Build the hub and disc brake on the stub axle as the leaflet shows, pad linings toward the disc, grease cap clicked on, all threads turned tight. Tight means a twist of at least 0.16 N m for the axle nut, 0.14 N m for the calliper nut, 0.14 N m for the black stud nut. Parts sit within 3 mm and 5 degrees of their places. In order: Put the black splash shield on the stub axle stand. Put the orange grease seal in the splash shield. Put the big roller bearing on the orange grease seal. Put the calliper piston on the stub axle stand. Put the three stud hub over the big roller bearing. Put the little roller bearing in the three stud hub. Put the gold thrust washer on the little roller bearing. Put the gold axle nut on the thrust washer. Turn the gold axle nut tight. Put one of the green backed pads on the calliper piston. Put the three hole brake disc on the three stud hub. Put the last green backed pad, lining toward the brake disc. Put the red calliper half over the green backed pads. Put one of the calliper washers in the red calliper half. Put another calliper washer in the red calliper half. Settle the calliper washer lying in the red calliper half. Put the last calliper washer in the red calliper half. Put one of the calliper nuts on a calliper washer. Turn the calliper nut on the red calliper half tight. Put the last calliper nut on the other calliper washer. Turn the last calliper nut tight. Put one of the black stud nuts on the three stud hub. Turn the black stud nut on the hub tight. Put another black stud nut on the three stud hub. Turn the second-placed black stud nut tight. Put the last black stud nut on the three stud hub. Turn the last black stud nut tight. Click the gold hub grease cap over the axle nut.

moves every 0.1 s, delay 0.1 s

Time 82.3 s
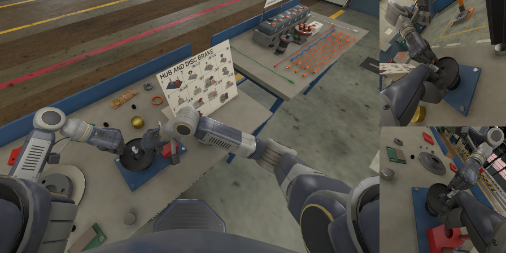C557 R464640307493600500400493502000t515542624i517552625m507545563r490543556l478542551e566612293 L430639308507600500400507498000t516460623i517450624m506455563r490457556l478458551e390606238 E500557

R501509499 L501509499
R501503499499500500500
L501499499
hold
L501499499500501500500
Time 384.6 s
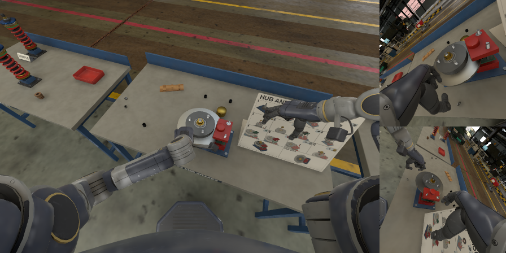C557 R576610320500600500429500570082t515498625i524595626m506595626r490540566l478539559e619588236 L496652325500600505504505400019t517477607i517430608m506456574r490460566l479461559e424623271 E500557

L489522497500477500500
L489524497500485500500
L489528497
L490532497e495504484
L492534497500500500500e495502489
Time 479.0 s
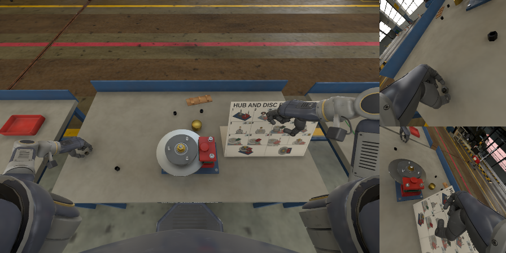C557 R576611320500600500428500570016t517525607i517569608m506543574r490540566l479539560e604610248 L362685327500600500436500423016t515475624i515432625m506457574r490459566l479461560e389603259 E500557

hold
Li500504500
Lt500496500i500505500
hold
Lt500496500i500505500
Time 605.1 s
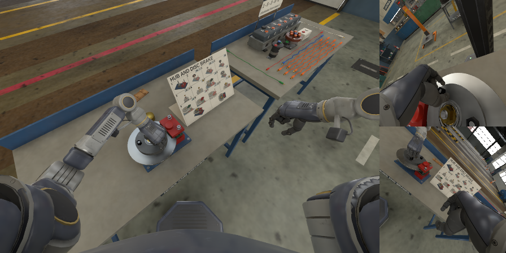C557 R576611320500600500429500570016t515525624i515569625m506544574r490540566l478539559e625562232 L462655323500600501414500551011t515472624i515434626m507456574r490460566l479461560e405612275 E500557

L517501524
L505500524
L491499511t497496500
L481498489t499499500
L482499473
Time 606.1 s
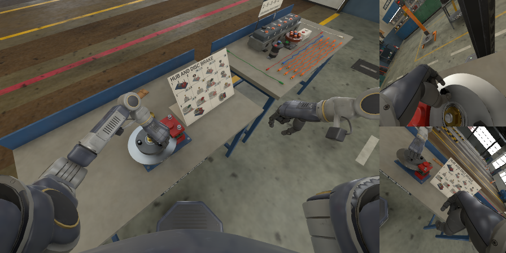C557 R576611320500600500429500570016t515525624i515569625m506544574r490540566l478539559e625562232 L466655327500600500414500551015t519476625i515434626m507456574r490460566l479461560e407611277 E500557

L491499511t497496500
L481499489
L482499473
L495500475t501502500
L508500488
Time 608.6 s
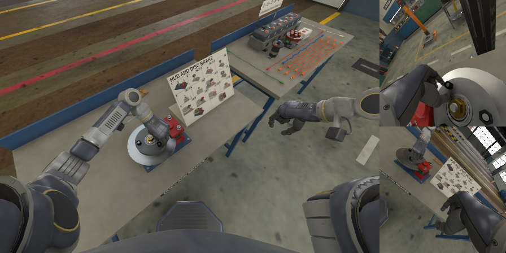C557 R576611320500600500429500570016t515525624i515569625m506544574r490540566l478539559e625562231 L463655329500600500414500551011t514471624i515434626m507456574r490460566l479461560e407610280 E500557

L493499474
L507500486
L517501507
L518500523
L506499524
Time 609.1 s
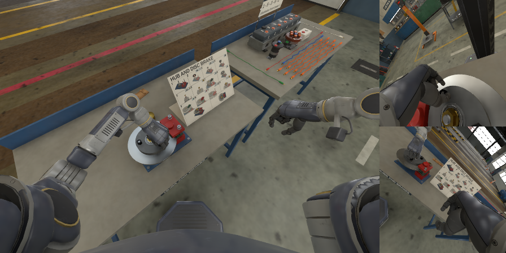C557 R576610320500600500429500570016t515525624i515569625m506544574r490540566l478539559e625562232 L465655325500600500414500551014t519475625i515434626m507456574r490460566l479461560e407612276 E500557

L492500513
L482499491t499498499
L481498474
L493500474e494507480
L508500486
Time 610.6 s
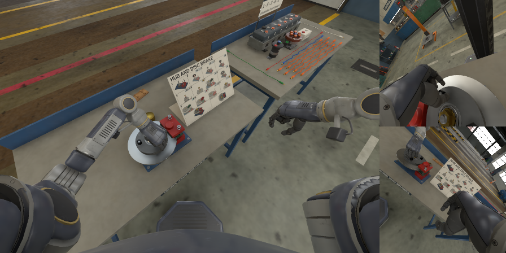C557 R576610320500600500429500570016t515525624i515569625m506544574r490540566l478539559e625562232 L464655323500600500414500551011t515472624i515434626m507456574r490460566l479461560e407613273 E500557

L506499524
L492499512t496495500
L482499491t499498500
L481499475
L493500474t501502500
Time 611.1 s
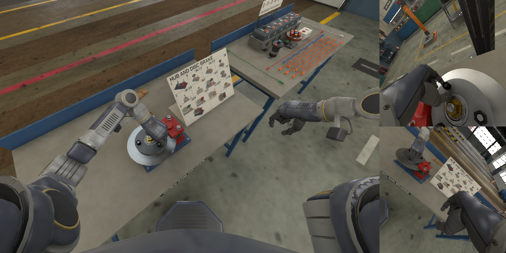C557 R576611319500600500429500570016t515525624i515569625m506544574r490540566l478539559e625562231 L462655326500600500414500551012t514471624i515432626m507456574r490460566l479461560e406610277 E500557

L507500486
L514500509
L512500527
L508499522t499499500
L503499507
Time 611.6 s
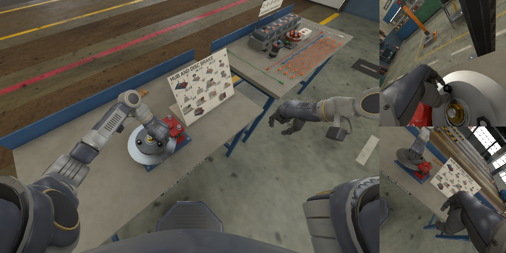C557 R576611320500600500429500570016t515525624i515569625m506544574r490540566l478539559e625562232 L465655329500600500414500551012t515473624i515434626m507456574r490460566l479461560e408611278 E500557

L499499499
hold
Lt500503500i500497500
hold
Lt500502500
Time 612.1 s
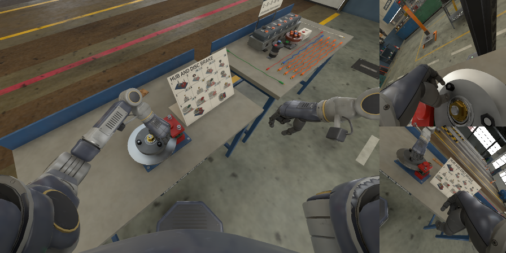C557 R576610320500600500429500570016t515525624i515569625m506544574r490540566l478539559e625562232 L466655330500600500414500551013t515473625i515433626m507456574r490460566l479461560e408610281 E500557

hold
hold
hold
L499499498500499500500
L499499498500494500500e497500496
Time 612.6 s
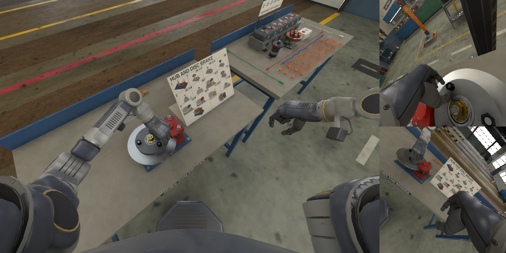C557 R576611320500600500429500570016t515525624i515569625m506544574r490540566l478539559e625562232 L466655330500600500414500551015t515475625i515432626m507456574r490460566l479461560e408610280 E500557

L499500498500488500500
L499500498500479500500
L498500498500471500500
L498499497500465500500
L498499496500462500500
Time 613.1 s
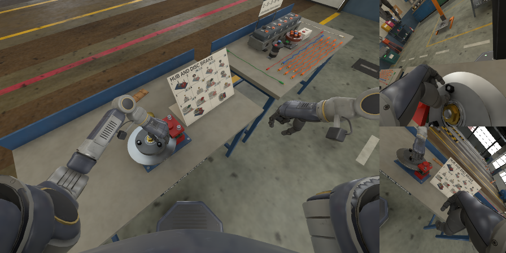C557 R576611320500600500429500570016t515525624i515569625m506544574r490540566l478539559e625562231 L465655329500600500401500516015t515475625i515432626m507456574r490460566l479461560e408615271 E500557

L498500497500461500500e518522456
L498500497500460500500
L499500497500460500500
L500499497500462500500
L500499497500472500500e548513473
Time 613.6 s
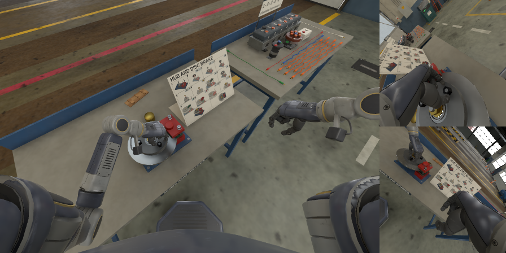C557 R576611320500600500429500570016t515525624i515569625m506544574r490540566l478539559e625562232 L464655328500600500417500445017t513476625i515432626m507456574r490460566l479461560e422627248 E500557

L500499498500482500500t503498500
L500499500501488501500e552504491
L500500499500489501500t502497499
L500501497499489500500t501496499
L501502496499489500500t501495499
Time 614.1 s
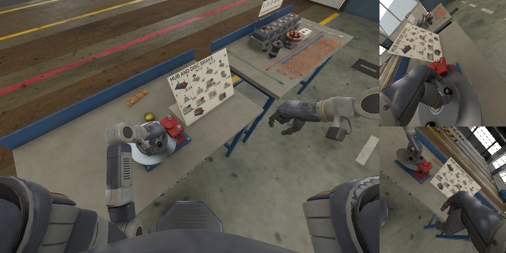C557 R576611320500600500429500570016t515525624i515569625m506544574r490540566l478539559e625562232 L464654328501600500439501421018t516477625i515432626m507456574r490460566l479461560e452631239 E500557

L501501497500482501500t501495499
L500501496500471501500
L500501495499464500500e558474481
L500501495499461500500e556468484
L500501496500463501500t501497500e552464488
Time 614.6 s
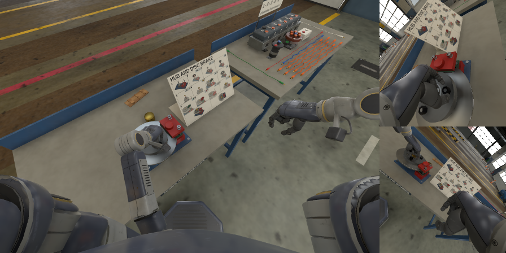C557 R576611320500600500429500570016t515525624i515569625m506544574r490540566l478539559e625562232 L463655327501600500485500401015t515474624i515432626m507456574r490460566l479461560e480623233 E500557

L499501497500466501500
L499501497500472500500t500501501
L499501497500480500500t499502501
L499501498500488501500t499502500
L499501498
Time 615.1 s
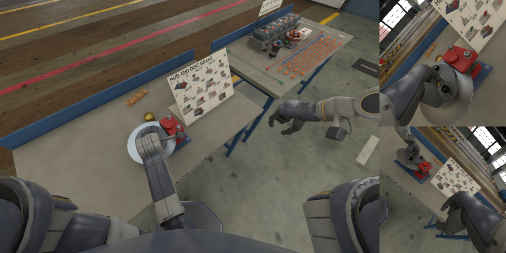C557 R575611320500600500429500570016t515525624i515569625m506544574r490540566l478539559e625562232 L463655326501600501536500407014t515474625i515432626m507456574r490460566l479461560e501606230 E500557

L500502498499499500500t500501500
L499501499
hold
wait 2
Lt500494500i500505500
hold
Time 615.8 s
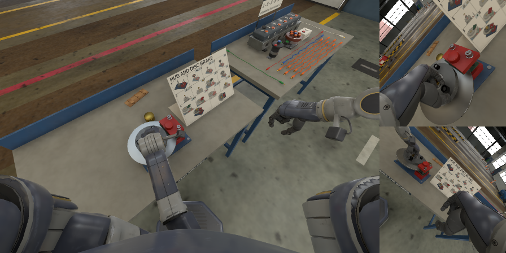C557 R575611320500600500429500570016t515525624i515569625m506544574r490540566l478539559e625562232 L463655326500600500539500408016t515475625i515432626m507456574r490460566l479461560e503604231 E500557

Lt500494500i500506500
Lt500495500i500506500
Lt499497500i500506500
Lt501490497i502510497r500500499
Lt503471488i505528487m500500498r500500497l500499498
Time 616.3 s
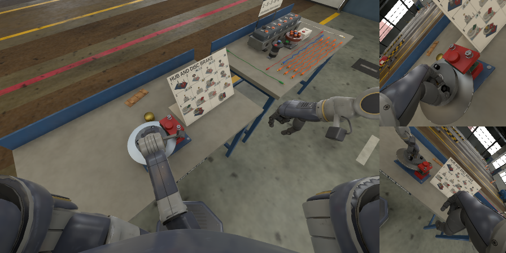C557 R575611320500600500429500570016t515525624i515569625m506544574r490540566l478539559e625562232 L463655326500600500539500408006t515469625i515438626m507456574r490460566l479461560e503604231 E500557

Lt506457475i509541474m500500497l501500497
Lt507454472i509544470m500500497r500500497l501499497
Lt507453471i509545469m500500497r500500497l501499498
Lm500500497r500500497l500500498
Lt507455472m500500497r500500497l500500498
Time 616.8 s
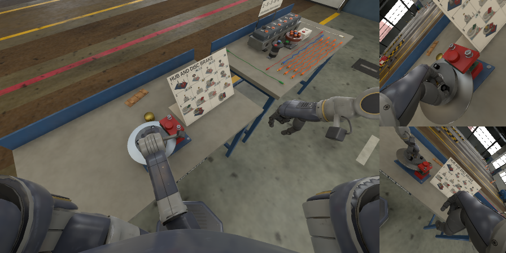C557 R575611320500600500429500570016t515525624i515569625m506544574r490540566l478539559e625562232 L463655326500600499538499408003t515465624i516438625m507456570r490460562l479460556e503604231 E500557

Lt507456473m500500497r500500497l500500498
hold
L499499500501506500500m500500497r500499497l500499498
L499499500501516500500
L498499500500523500500
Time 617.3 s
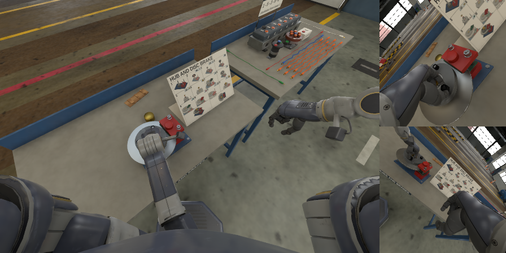C557 R575611320500600500429500570016t515525624i515569625m506544574r490540566l478539559e625562232 L463655326500600500532500405003t515465624i516438625m507456565r490459558l479459553e501605230 E500557

L499499500500526500500i511547469m500499498r499499499l500499499
L499499500500527500500
L500499500500527499500e467524506
L501499500500526499500
L501499500500526499500t500458474i511548468r500499499
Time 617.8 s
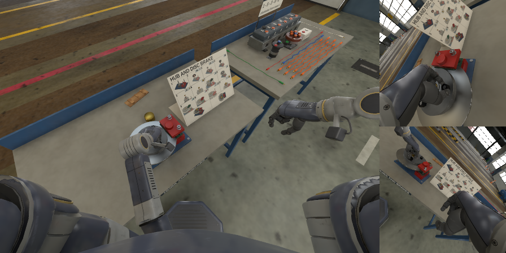C557 R576611320500600500429500570016t515525624i515569625m506544574r490540566l478539559e625562232 L463655326500600500486500401002t521464624i515437625m507455563r490458556l478458551e485620230 E500557

L502499499500521499500
L502499499500511499500
Lt496459474
hold
Lt495459475i511549467
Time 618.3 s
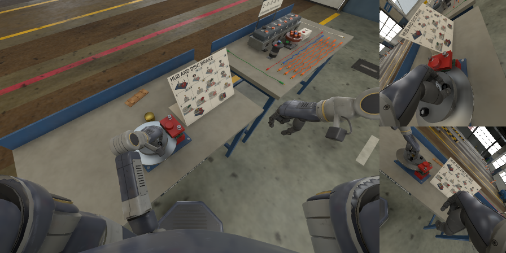C557 R576611320500600500429500570016t515525624i515569625m506544574r490540566l478539559e625562232 L462655326500600500464500407002t524463623i515437625m507455563r490457556l478458551e474626233 E500557

hold
Lt494459475
L499500499500500500500
hold
Lt493459475i511550466
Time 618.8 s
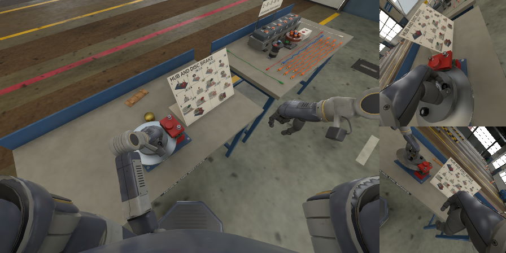C557 R576611320500600500429500570016t515525624i515569625m506544574r490540566l478539559e625562232 L462656326499600500465500406002t523463623i515437625m507455563r490457556l478458551e474626233 E500557

hold
L499500499500500500500
Lt492459475
hold
Li510551465
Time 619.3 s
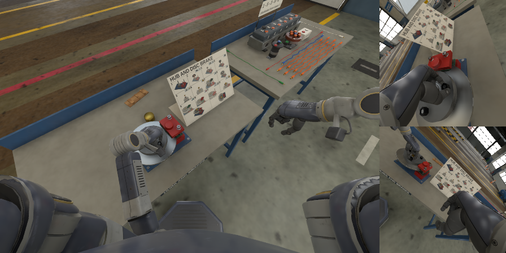C557 R576611320500600500429500570016t515525624i515569625m506544574r490540566l478539559e625562232 L462656326499600500465500406002t522463623i515436625m507455563r490457556l478458551e474625233 E500557

Lt494470485i507540480
L501499500500502499500t497491497i502513497
L502499500t500501500i500499500
L502499499t500501500i500497500
Lt500501499i500496500
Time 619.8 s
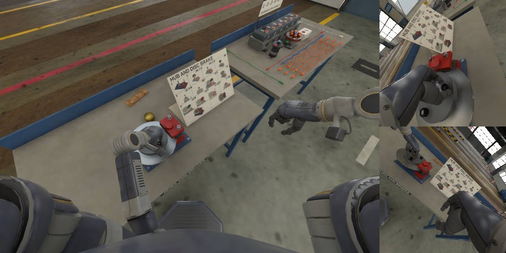C557 R576611320500600500429500570016t515525624i515569625m506544574r490540566l478539559e625562232 L462655326500600501464500407004t522465624i515436626m507455563r490457556l478458551e473626233 E500557

Lt500503499i500496500m500500501r500500501
Lt496509500i500494500m500501505r500503503l500500503
Lt494509501i500498500m500500506r500502506l501502505
Lt495506501i500501500m499500506r500501504l500501503
Lt497502501m499500506r500500503l501502504
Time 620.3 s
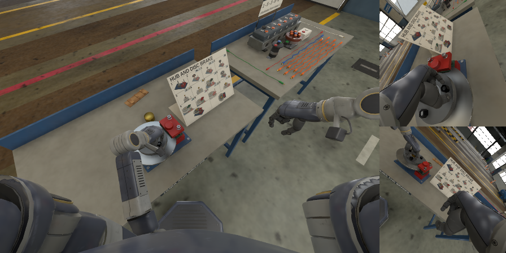C557 R576611320500600500429500570016t515525624i515569625m506544574r490540566l478539559e625562232 L463655326500600500464500407017t518475624i515430626m507456568r490460560l478460555e473626233 E500557

Lt498500500m500500502r500500502
Lm500500502r500500502l501501503
Lm500500502r500500502l500500502
Lr500500502
L499497499r500500502
L499490499m500500501r500500502
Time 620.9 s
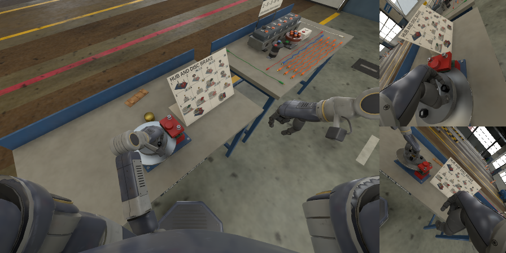C557 R576611320500600500429500570016t515525624i515569625m506544574r490540566l478539559e625562232 L463655326500600500464500407016t515475624i515431626m506456573r490460565l478461559e473626233 E500557

L499482499
L499478500
L499479499e486506510
L499487499e492503506
Le497501503
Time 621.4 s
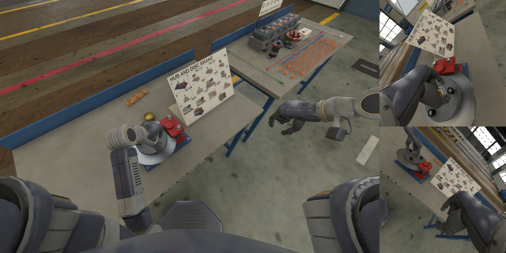C557 R576611320500600500429500570016t515525624i515569625m506544574r490540566l478539559e625562232 L463646326500600500464500407016t515475624i515431626m506456574r490460566l478461559e468628236 E500557

hold
hold
R490501501500499500500 L491495497500502500500
R480504503 L481491495500503500500
R472507505500498500500 L472487494500503500500
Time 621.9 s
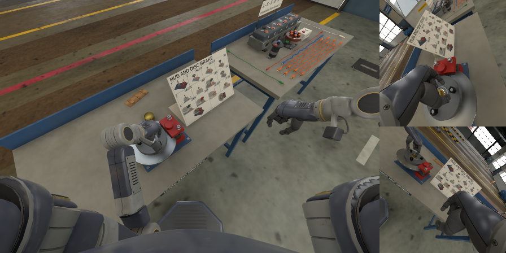C557 R573611321500600500428500570016t515525624i515569625m506544574r490540566l478539559e625562233 L460644326500600500462500407016t515475624i515431626m506456574r490460566l478461559e465629237 E500557

R468509506500497500500e503498525 L468485494500504499500
R465509507501496500500 L466484492500505499500e428504502
R462510507501496500500 L463484490500506500500e424496499
R459511508500495500500 L462481490500507500500e432490501
R456512509500495500500 L458479490500508500500e442486503
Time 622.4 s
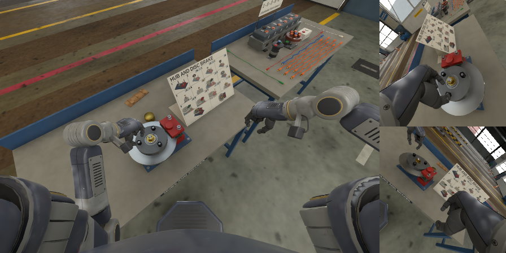C557 R555617325500600500424500565016t515525624i515569625m506544574r490540566l478539559e626562247 L443636322500600500454500411016t515475624i515431626m506456574r490460566l478461559e436631239 E500557

R450515511500494500500 L451475490500510499500
R443517513501492500500 L445472489500512499500
R439517513501491500500 L442470488500512500500
R438517513501491500500e467512561 L442470487500511500500
R439517513501491500500e461512557 L446472487500510500500
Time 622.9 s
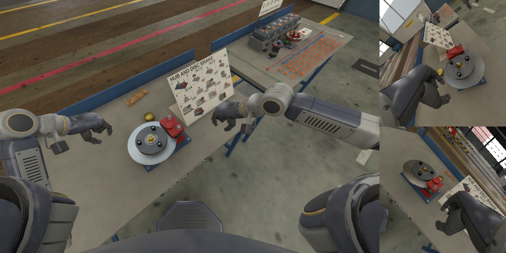C557 R526626331500600500416500554016t515525624i515569625m506544574r490540566l478539559e618566277 L415621316500600500437500422016t515475624i515431626m506456574r490460566l478461559e407620240 E500557

R440517513501491500500e457513551 L454476489500508500500
R440517513500491501500e453514545 L467482492500505500500
R440517513500491501500e448514540 L479488495500503500500
R440517513501491501500e446513534 L490494497
R441517513501492501500e444512528
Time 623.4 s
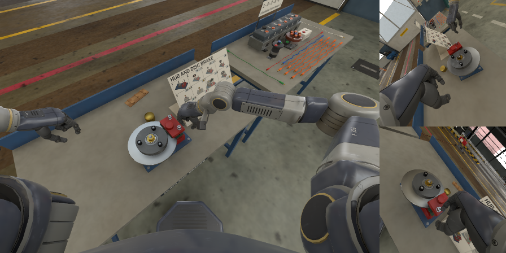C557 R493636339501600499408501539016t515525624i515569625m506544574r490540566l478539559e594573304 L396611312500600501429501429016t515475624i515431626m506456574r490460566l478461559e393609240 E500557

R441517514501492500500e441512522
R442517514501493500500e438512517
R446516513501494501500e442511510
R453513511501495501500e449510504
R466509508501497501500e460507501
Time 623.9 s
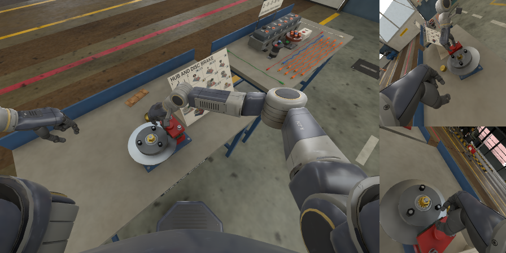C557 R462646346501600500403501526016t515525624i515569625m506544574r490540566l478539559e562579315 L396611312500600501429500429016t515475624i515431626m506456574r490460566l478461559e393608239 E500557

R479505505501498501500e474505499
R491501503e488502499
hold
hold
hold
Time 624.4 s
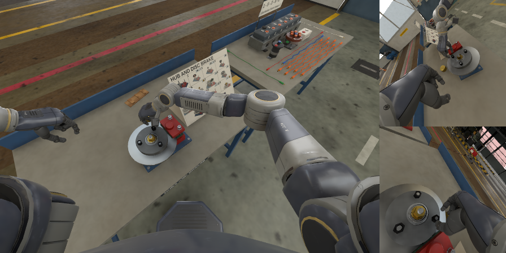C557 R453648348500600500403500523016t515525624i515569625m506544574r490540566l478539559e550581315 L396611312500600501429500429016t515475624i515431626m506456574r490460566l478461559e393608240 E500557

hold
hold
R501498499 L502499499
R502498499
hold
hold
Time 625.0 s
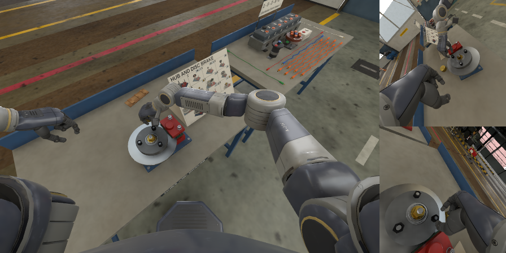C557 R453648348500600500403500523016t515525624i515569625m506544574r490540566l478539559e550581315 L396611312500600501429500429016t515475624i515431626m506456574r490460566l478461559e393608240 E500557

hold
R501506499500502500500i500499500
R502514499499504500500t501505500i501494499m500500499
R502517499499505501500t501501500i499500500m499500500
R502516500500505501500i499501500m500500501
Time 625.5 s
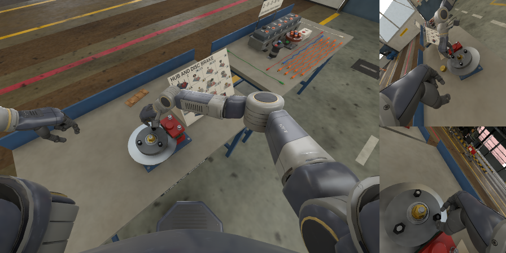C557 R454652348500600499404500527012t515527624i516566625m506544574r490540566l478539559e550582315 L396611312500600501429500429016t515475624i515431626m506456574r490460566l478461559e393608240 E500557

R502510500t500498500m500500501
Ri500501500
R501500499
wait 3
Rt500504500i500496500
hold
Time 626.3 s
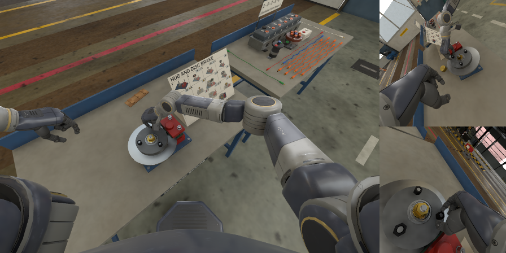C557 R454656348500600500405500530015t515525624i515568625m506544575r490540566l478539559e550585314 L396611312500600501429500429016t515475624i515431626m506456574r490460566l478461559e393608240 E500557

Rt500504500i500495500
Rt500503500i500495500
Rt499503500i500495500
Rt500503500i501495500
Rt501508498i502491497m500500499
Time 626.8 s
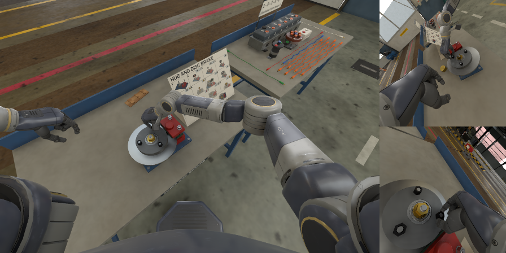C557 R454656348500600500405500530008t515530624i515562626m506544575r490540566l478539559e550585314 L396611312500600501429500429016t515475624i515431626m506456574r490460566l478461559e393608240 E500557

Rt503527489i505473487m500500497r500500498l501501498
Rt506542477i509460474r500500497
Rt506545474i509457471m500500497l501501497
Rt506545473m500500497r500500497
Ri510457471m500500497r500500497l500500498
Rt506543474i510456470m500500497r500500497l500500498
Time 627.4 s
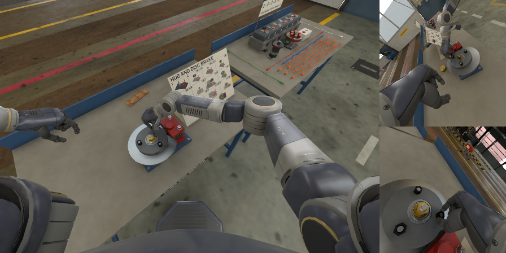C557 R454656348500600500405500530003t515534623i516561625m506544570r490540562l479540556e549585314 L396611312500600501429500429016t515475624i515431626m506456574r490460566l478461559e393608240 E500557

Ri510455470m500500497r500500497l500500498
hold
R500498499500506499500m500500497r500501497l500501498
R501498499500517499500e498488505
R501499499500523500500t507542475m500500497l500501498
R501499499500525500500t509542475r499501499l500501498
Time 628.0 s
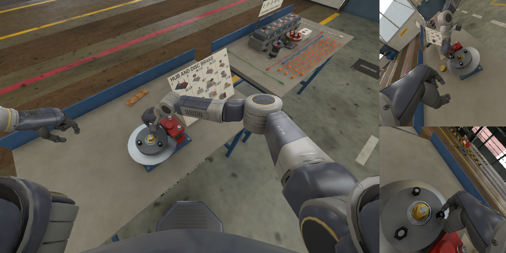C557 R454656348500600499409500541003t513534623i516561625m507544565r490541557l478541553e549583315 L396611312500600501429500429016t515475624i515431626m506456574r490460566l478461559e393608240 E500557

R501498500500526500500
R501498500500527500500t513542475m500501499r500501499
R502498501500527500500e487500499
R502498501501526500500
R502498501501521499500t518542475r499501500
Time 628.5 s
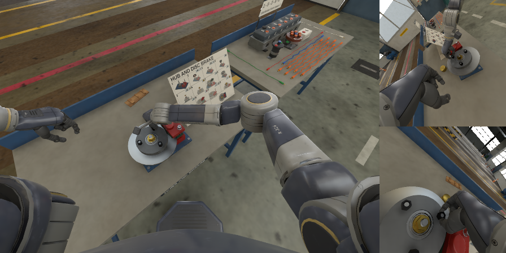C557 R454656348499600499437500578002t507535622i517560625m507545563r490542556l478542551e546582315 L396611312500600501429500429016t515475624i515431626m506456574r490460566l478461559e393608240 E500557

hold
Rt521542474
R503497501500501500500
Rt523543474i509458472
hold
